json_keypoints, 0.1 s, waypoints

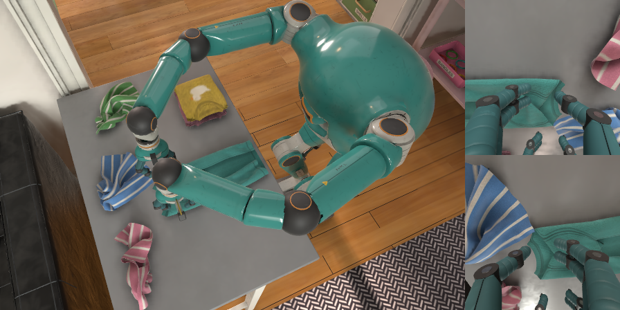R 644 -31 765, 0 9 -100, -100 9 1, 36, tips 0 -27 146, 12 26 147, -12 26 147. L 631 89 768, -1 -10 -99, 100 -9 0, 36, tips 0 27 145, 12 -26 146, -12 -26 146. Base. Camera 663 507 1740, -21 -45 -87, -91 41 2
{"right": {"points": [644.6, -42.0, 884.1, 672.2, -33.9, 764.3, 616.6, -29.0, 764.8], "thumb": [0.0, -27.1, 145.6], "index": [11.5, 25.9, 146.6], "middle": [-11.5, 25.9, 146.5]}, "left": {"points": [632.3, 101.4, 887.0, 659.1, 86.9, 767.7, 603.5, 91.7, 767.7], "thumb": [0.0, 27.1, 145.5], "index": [11.5, -25.9, 146.4], "middle": [-11.5, -25.7, 146.4]}, "base": [0.0, 0.0, 0.000]}

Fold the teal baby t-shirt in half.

{"right": {"points": [644.6, -42.5, 879.3, 672.9, -32.2, 759.8, 616.8, -31.0, 759.8], "thumb": [0.0, -27.3, 145.8], "index": [11.5, 25.9, 147.0], "middle": [-11.5, 26.1, 146.8]}, "left": {"points": [640.3, 89.9, 880.4, 668.3, 77.2, 761.0, 611.8, 78.3, 761.0], "thumb": [0.0, 27.6, 145.0], "index": [11.5, -26.2, 146.5], "middle": [-11.5, -26.0, 146.5]}, "base": [-0.1, 0.0, 0.000]}
